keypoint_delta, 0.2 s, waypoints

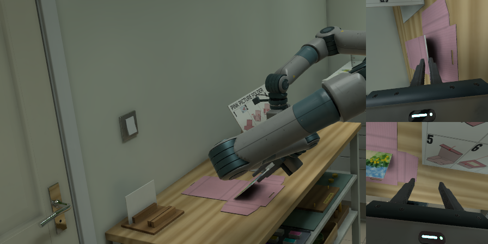R 300 701 1919, 0 100 0, 52 0 85, 74. L 188 723 1734, -56 66 50, 57 74 -35, 13. Base. Camera 794, -3 28 96, 99 11 0

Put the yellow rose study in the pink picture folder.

R500500500 L500505500502503499497496502 B500500500
